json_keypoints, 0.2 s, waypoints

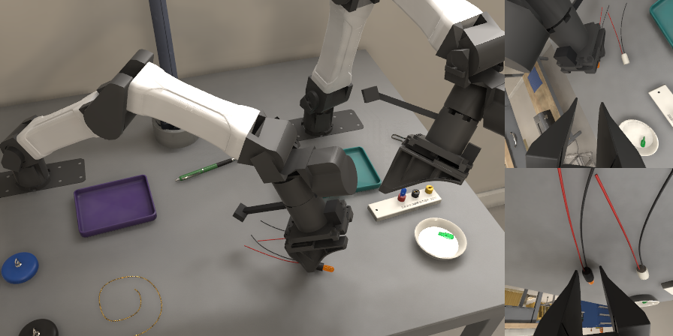R 398 161 15, 31 38 -87, -85 53 -7, 30. L 390 279 164, 31 -50 -81, -56 59 -58, 33. Camera 873 -77 776, -67 19 -72, 27 96 0
{"right": {"points": [361.0, 115.9, 119.6, 419.5, 147.7, 16.7, 376.9, 174.3, 13.0]}, "left": {"points": [352.4, 339.6, 260.2, 375.4, 294.8, 148.2, 404.9, 264.0, 178.9]}}

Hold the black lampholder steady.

{"right": {"points": [361.1, 116.8, 120.2, 419.7, 148.6, 17.3, 377.0, 175.2, 13.6]}, "left": {"points": [351.7, 340.2, 260.3, 374.8, 295.4, 148.3, 404.3, 264.6, 179.0]}}
